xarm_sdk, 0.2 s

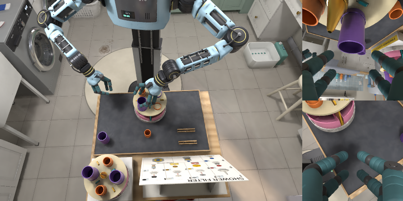R 404 -138 167, 19 49 -85, 93 -36 0, 14, tips 19 -15 131, 19 15 131, -19 15 131, -19 -15 131. L 460 70 231, 33 -58 -74, 83 56 -7, 60, tips 19 38 131, 19 -38 131, -19 -37 131, -19 38 131. Base. Camera 886 197 1034, -47 -8 -88, -15 99 -1
right.set_servo_cartesian([403.5, -137.9, 166.5, 179.9, -31.8, 69.1])
right.set_gripper_position(104)
right.move_thumb(18.6, -14.8, 130.6)
right.move_index(18.6, 15.1, 130.7)
right.move_middle(-18.6, 14.8, 130.9)
right.move_ring(-18.6, -14.5, 131.0)
left.set_servo_cartesian([460.2, 69.9, 231.0, -174.7, 41.9, 127.7])
left.set_gripper_position(457)
left.move_thumb(18.9, 38.0, 130.9)
left.move_index(18.6, -38.2, 131.0)
left.move_middle(-18.6, -37.4, 130.9)
left.move_ring(-18.6, 37.9, 131.2)
base.move(0.0, 0.0, 0.0)

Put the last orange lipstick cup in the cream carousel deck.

right.set_servo_cartesian([403.3, -138.0, 166.6, 179.9, -31.8, 69.1])
right.set_gripper_position(105)
right.move_thumb(18.6, -15.0, 130.6)
right.move_index(18.6, 14.8, 130.7)
right.move_middle(-18.6, 15.4, 130.9)
right.move_ring(-18.6, -15.3, 131.0)
left.set_servo_cartesian([471.0, 88.7, 249.5, -157.7, 33.8, 154.3])
left.move_thumb(19.0, 37.8, 130.9)
left.move_index(18.6, -38.3, 131.4)
left.move_middle(-18.6, -37.8, 131.0)
left.move_ring(-18.6, 37.4, 131.4)
base.move(-0.1, -0.1, 0.0)
